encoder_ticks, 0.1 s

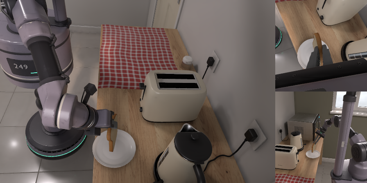R joints -23 71 48 10 92 -10, 507 371 170, -39 47 -79, 23 88 41, 10. Torso joints 218. Camera 926 351 764, -69 15 -71, 9 99 12
1783,2854,2594,2157,3093,1935,10,218

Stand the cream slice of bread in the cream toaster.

1782,2846,2606,2162,3088,1940,10,218
